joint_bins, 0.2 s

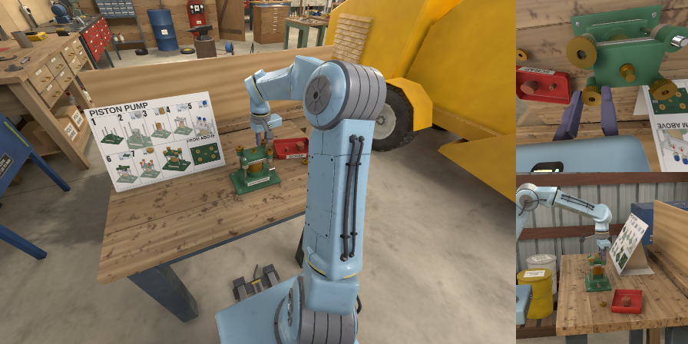R joints 30 27 30 90 -37 79 -26, 569 -82 154, 0 0 -100, -12 99 0, 27. Torso joints 380. Base. Camera 16 153 573, 67 -28 -69, -38 -92 0

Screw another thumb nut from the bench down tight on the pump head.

114 127 109 125 137 126 204 63 128 128 128 128
